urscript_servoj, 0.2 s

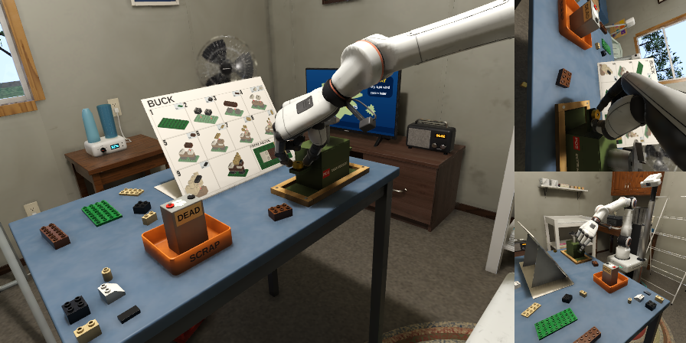R joints -12 -10 115 -8 32 -52, 610 99 97, 36 -35 -87, 70 71 1, 9, tips 21 45 176, 22 89 178, 9 62 103, -14 57 92, -30 55 83. Torso joints 251. Base. Camera 70 690 398, 71 -60 -37, -67 -74 -9
servoj([-0.2094, -0.1701, 2.0122, -0.1410, 0.5639, -0.9095])
rq_move(238)
set_thumb([0.021, 0.045, 0.176])
set_index([0.022, 0.089, 0.178])
set_middle([0.009, 0.062, 0.103])
set_ring([-0.014, 0.057, 0.092])
set_little([-0.030, 0.055, 0.083])
set_torso([0.251])
set_base([0.000, 0.000, 0.0000])

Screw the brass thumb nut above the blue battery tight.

servoj([-0.2811, -0.1524, 1.9955, -0.4881, 0.6071, -0.4692])
rq_move(255)
set_thumb([0.023, 0.064, 0.169])
set_index([0.025, 0.067, 0.171])
set_middle([0.009, 0.062, 0.098])
set_ring([-0.014, 0.057, 0.088])
set_little([-0.029, 0.056, 0.079])
